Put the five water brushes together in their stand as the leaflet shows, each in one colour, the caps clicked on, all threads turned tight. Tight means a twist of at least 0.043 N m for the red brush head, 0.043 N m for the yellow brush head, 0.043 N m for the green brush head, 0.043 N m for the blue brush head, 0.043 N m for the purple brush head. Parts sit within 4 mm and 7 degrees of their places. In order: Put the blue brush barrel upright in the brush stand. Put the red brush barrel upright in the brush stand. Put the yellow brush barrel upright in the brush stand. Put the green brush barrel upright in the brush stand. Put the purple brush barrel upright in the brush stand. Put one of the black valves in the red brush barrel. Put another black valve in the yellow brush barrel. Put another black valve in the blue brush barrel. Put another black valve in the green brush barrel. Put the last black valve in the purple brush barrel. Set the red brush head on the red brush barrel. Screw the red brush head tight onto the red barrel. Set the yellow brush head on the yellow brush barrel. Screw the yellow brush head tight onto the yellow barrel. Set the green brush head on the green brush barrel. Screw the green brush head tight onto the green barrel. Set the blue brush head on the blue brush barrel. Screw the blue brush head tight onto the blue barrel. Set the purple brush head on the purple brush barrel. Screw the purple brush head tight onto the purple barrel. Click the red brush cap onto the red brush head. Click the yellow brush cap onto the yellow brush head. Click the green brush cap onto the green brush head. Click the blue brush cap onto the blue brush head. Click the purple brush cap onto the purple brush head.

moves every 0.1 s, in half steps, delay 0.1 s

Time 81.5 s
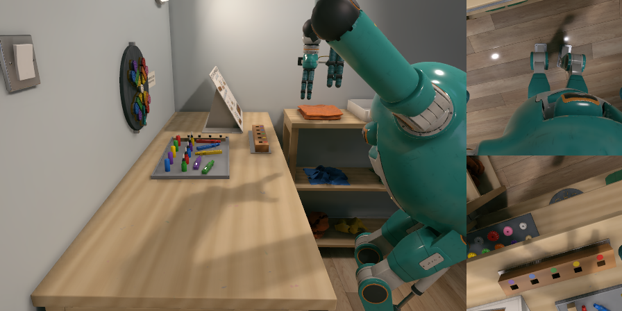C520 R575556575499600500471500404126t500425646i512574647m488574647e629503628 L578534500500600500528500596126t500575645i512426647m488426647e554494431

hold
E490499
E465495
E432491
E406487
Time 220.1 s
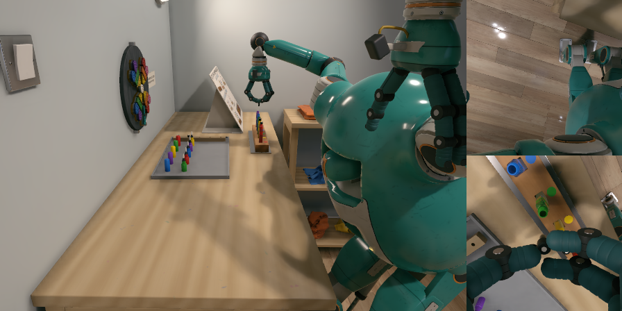C520 R528569583500600494586497449002t500489630i512510631m488505629e597535574 L562534358500600500474500597126t500575645i512426647m488426647e599513305

hold
Rt500501499
hold
R498502501501500497500
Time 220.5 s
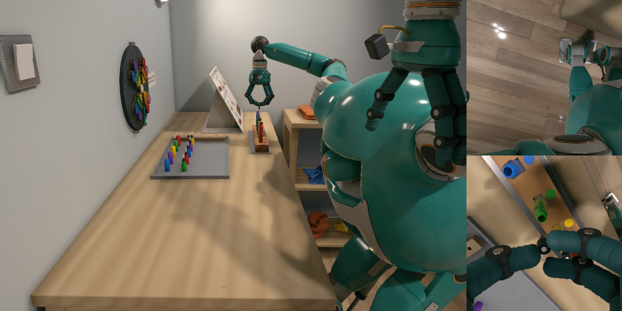C520 R528572583500600494586497449003t500488630i512510631m488506630e598536574 L562534358500600500474500597126t500575645i512426647m488426647e599513305

R499514503507500491500
R501524504516500484500
R501526504512500487500
R501520502
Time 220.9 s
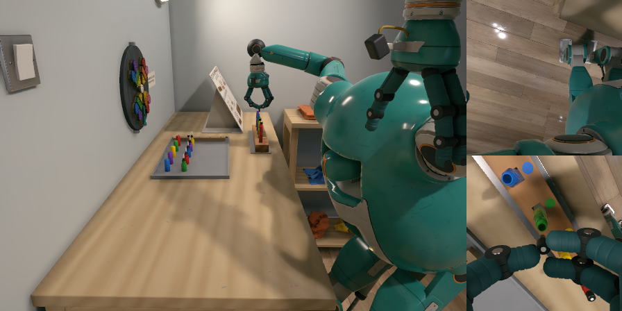C520 R528575583508600501586494449003t500488629i512510631m488506630e596535574 L562534358500600500474500597126t500575645i512426647m488426647e599513305

R501512502t500502499i500496497
hold
hold
hold
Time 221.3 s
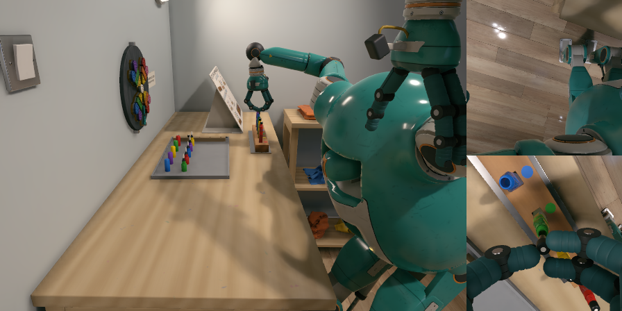C520 R528577584509600502586493449003t500488629i512510631m488506630e596535574 L562534358500600500474500597126t500575645i512426647m488426647e599513305

R500500500497500503500
R503502501491500510500
R503504501486500515500
R503506501484500516500
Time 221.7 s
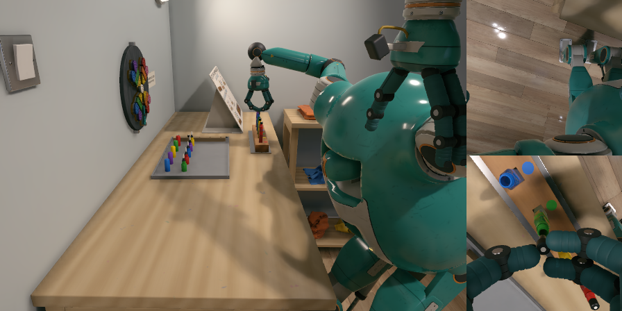C520 R528577584504600497586495449003t500488629i512510631m488506630e597536574 L562534358500600500474500597126t500575645i512426647m488426647e599513305

R500506500484500516500
R501506502484500516500
R502506499489500512500
R499506498494500506500
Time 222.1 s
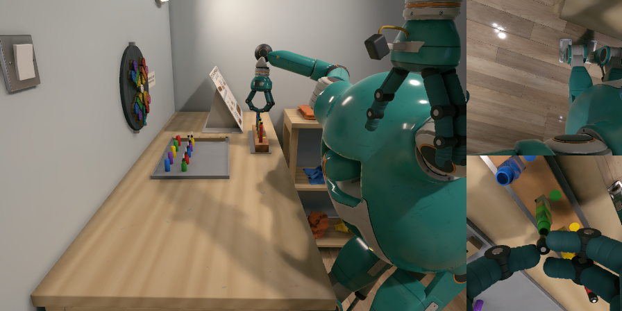C520 R529579584492599486586500450003t500488629i512510631m488506630e602542573 L562534358500600500474500597126t500575645i512426647m488426647e599513305

R498506494499500503500
R496506495
R499508498
R500510500
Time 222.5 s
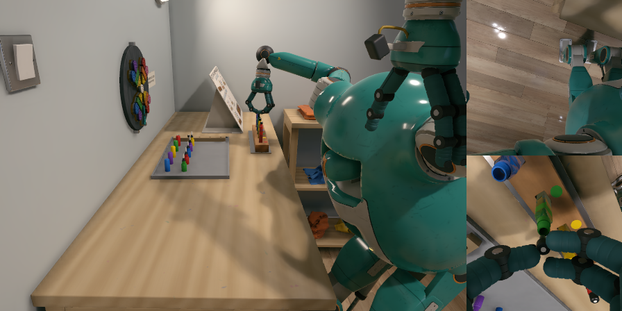C520 R528580583490598485586501450003t500488629i512510631m488506630e603544573 L562534358500600500474500597126t500575645i512426647m488426647e599513305

R501512502t500503499m500499499
R501510502
R500510500
R500512500i500496498
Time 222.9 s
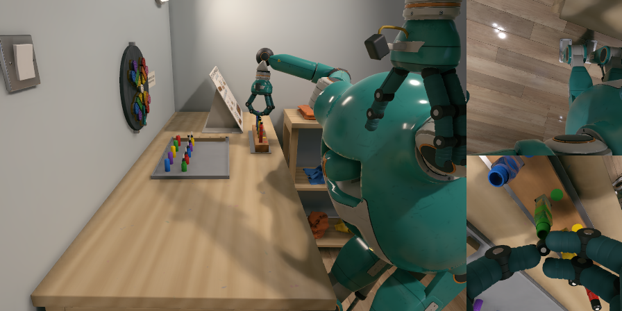C520 R528582583490598485586501450002t500489629i512509630m488506629e603545573 L562534358500600500474500597126t500575645i512426647m488426647e599513305

R500510500
R500500500
Rt500503499
hold
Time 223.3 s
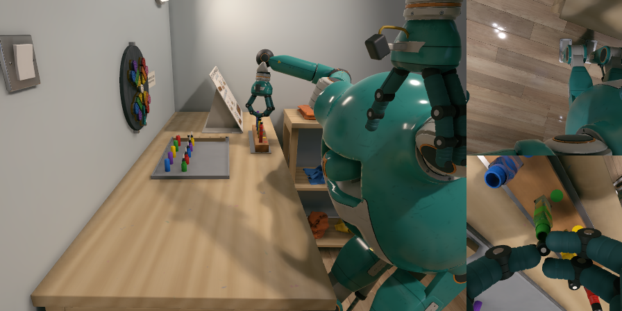C520 R528583583490598485586501450002t500489629i512510630m488506629e603545573 L562534358500600500474500597126t500575645i512426647m488426647e599513305

Ri500495498
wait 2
Ri500496498
Rt500501499i500498499
Rt500499500i500501500
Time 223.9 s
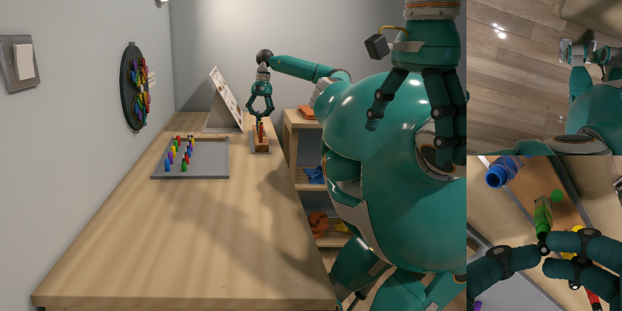C520 R528583583490598485586501450002t500489629i512510630m488506629e603545573 L562534358500600500474500597126t500575645i512426647m488426647e599513305

Rt500498500i500502500m500502500
Rt500497500i500503500m500504500
Rt500496500i500504500m500505500
Rt500495500i500506500m500508501
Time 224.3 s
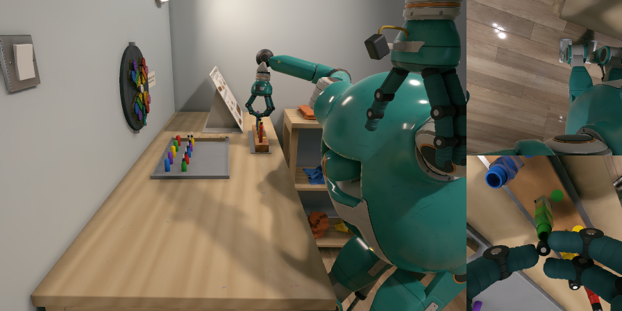C520 R528583583490598485586501450006t500487630i512511630m488507629e603545573 L562534358500600500474500597126t500575645i512426647m488426647e599513305

Rt500497500i500504500m500507501
hold
Rm500503501
hold
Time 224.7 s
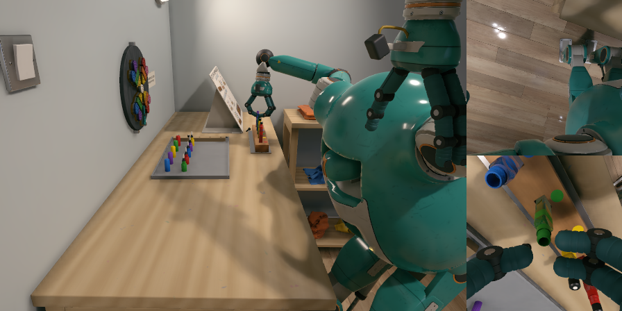C520 R528583583490598485586501450016t500483630i512516630m488515630e603545573 L562534358500600500474500597126t500575645i512426647m488426647e599513305

R500492500
R500478500500498500500
R491466499500484500500
R478456497501466497500
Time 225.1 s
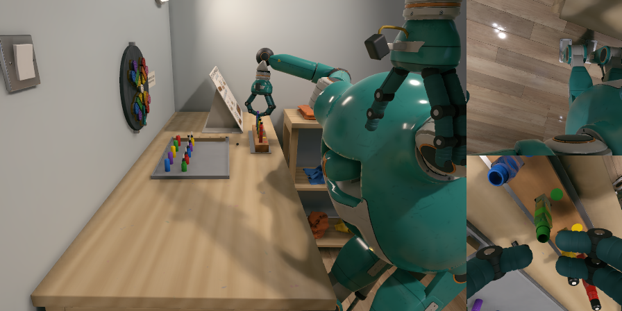C520 R528581583490598485587501450017t500482630i512516630m488516631e603544573 L562534358500600500474500597126t500575645i512426647m488426647e599513305

R461462492501452497500
R448478491501446497500
R442494491501442497500
R442504493502442499500
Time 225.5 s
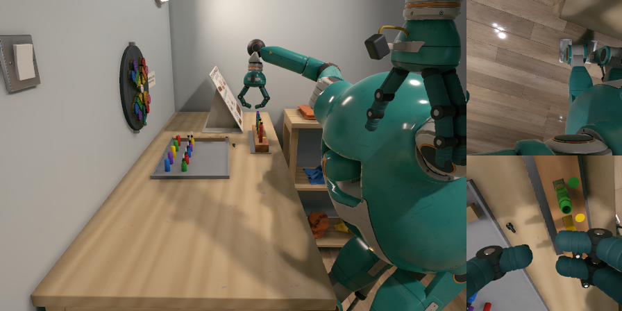C520 R521574582496599484598500480017t500482630i512516630m488516631e592540576 L562534358500600500474500597126t500575645i512426647m488426647e599513305

R447508493502444499500
R450514496503444501500
R451516498503442501500
R453518500503442501500
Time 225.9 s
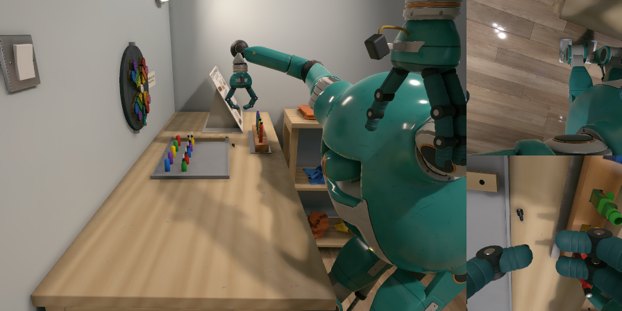C520 R509575581504599486597500523017t500482630i512516630m488516631e578538577 L562534358500600500474500597126t500575645i512426647m488426647e599513305

R455520503503442501500
R457520505503444501500
R459522504503444501500
R460522506503442503500
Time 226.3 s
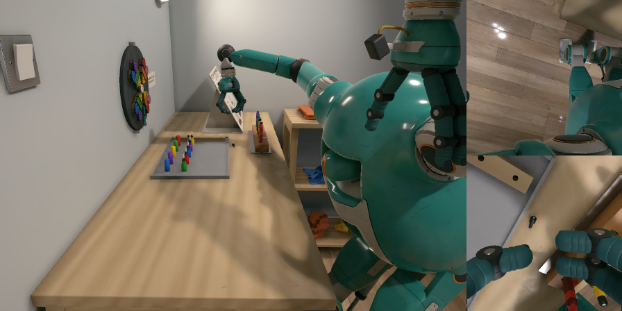C520 R499579581509599490579499561017t500482630i512516630m488516631e567536577 L562534358500600500474500597126t500575645i512426647m488426647e599513305

R460522508503442503500
R460522508501442502500
R460522508501442502500
R458522508501444504500
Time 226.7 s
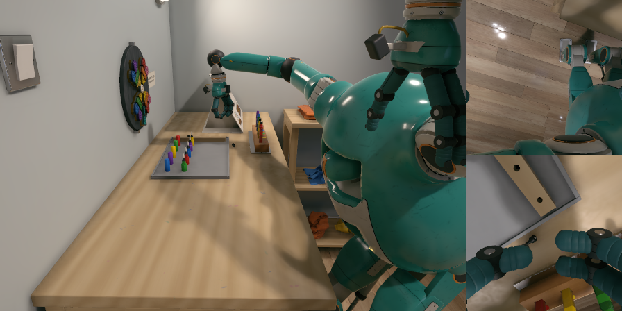C520 R491584583510599496546499589017t500482630i512516630m488516631e558535575 L562534358500600500474500597126t500575645i512426647m488426647e599513305

R458520508501442504500
R458518506501442504500
R455518505501442504500
R453516506499442503500
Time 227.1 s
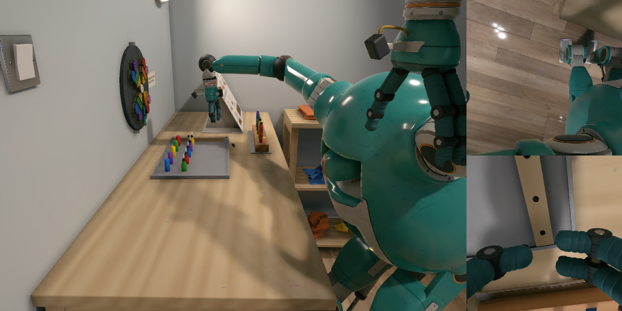C520 R481589585509600501505499600017t500482630i512516630m488516631e550533573 L562534358500600500474500597126t500575645i512426647m488426647e599513305

R453514504499444503500
R449514501499442504500
R447514500499442504500
R442512499499442503500
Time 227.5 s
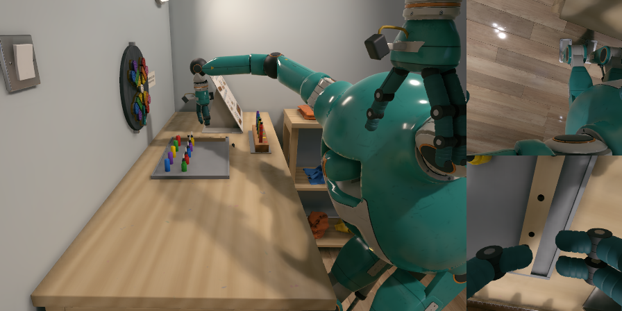C520 R471592585506600504463498593017t500482630i512516630m488516631e541530569 L562534358500600500474500597126t500575645i512426647m488426647e599513305

R442516499499444503500
R444522498499448503500
R459526498499460503500
R478528499501474502500
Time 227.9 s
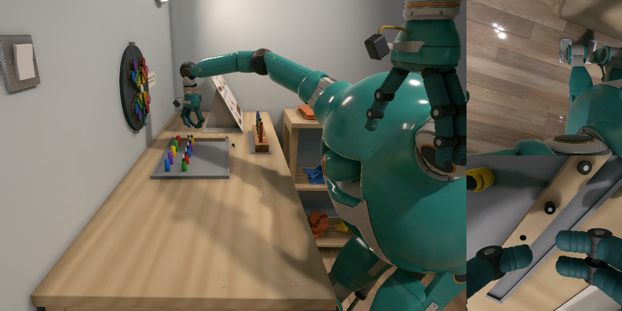C520 R459596585502600505429498570017t500482630i512516630m488516631e528526560 L562534358500600500474500597126t500575645i512426647m488426647e599513305

R494520500501488502500
hold
hold
R500500500
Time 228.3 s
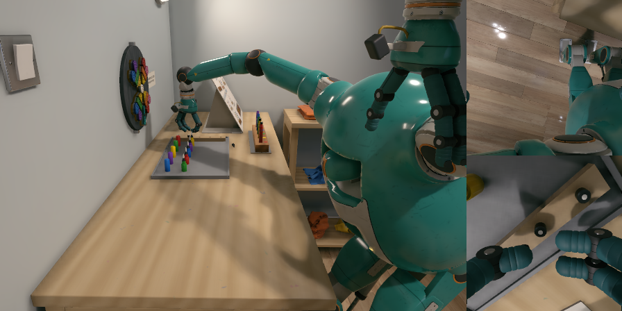C520 R456600585501600505421497561017t500482630i512516630m488516631e524527557 L562534358500600500475500597126t500575645i512426647m488426647e599513305

hold
R499504498500498500500
R499506496
R499508492
R500510494
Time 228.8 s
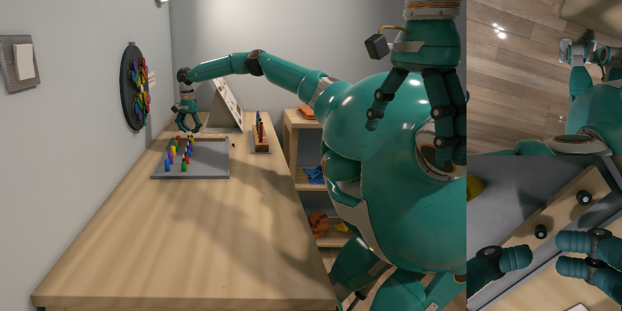C520 R456600585500600505420497560017t500482630i512516630m488516631e524527557 L562534358500600500474500597126t500575645i512426647m488426647e599513305

R499510498
R500510500
R500510500
R500512500
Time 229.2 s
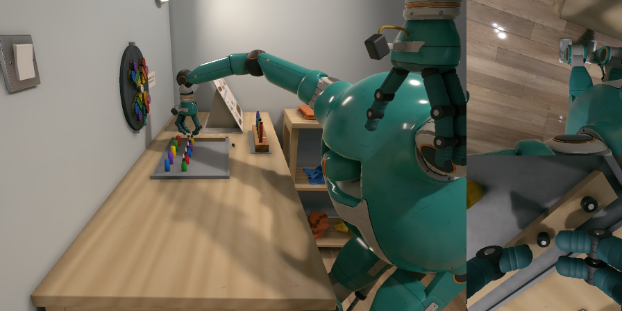C520 R455602584500600505420497560017t500482630i512516630m488516631e524527557 L562534358500600500474500597126t500575645i512426647m488426647e599513305

R500512500
R500512500
R500508500
R500500500
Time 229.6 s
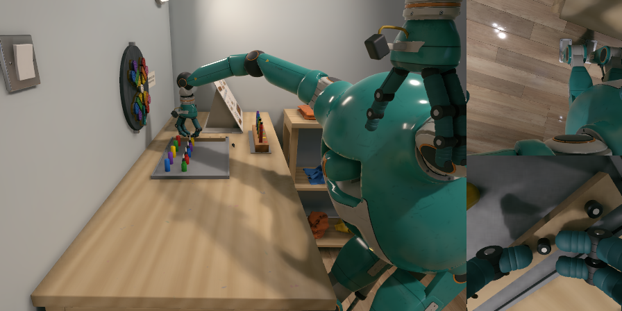C520 R455605584500600505420497560017t500483629i512516630m488516631e523528556 L562534358500600500474500597126t500575645i512426647m488426647e599513305

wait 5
Rt500503500i500497500m500497500
Rt500505500i500495500m500495500
Rt500505500m500495500
Rt500504500i500495500m500495500
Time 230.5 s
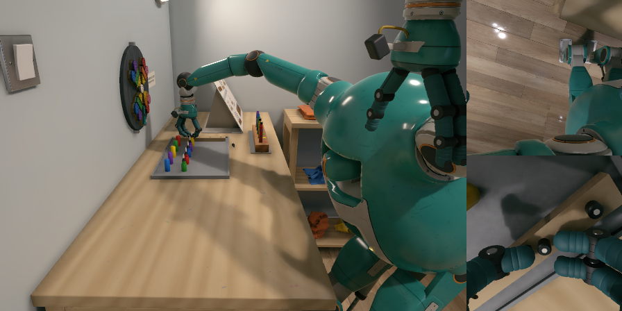C520 R456605584500600505420497560012t500485629i512514630m488514631e523528556 L562534358500600500474500597126t500575645i512426647m488426647e599513305

Rt500503500i500495500m500495500
R500502500t500503500m500495500
Rt500498500i500501500m500495500
R500504500t500500499i500499499m500500499
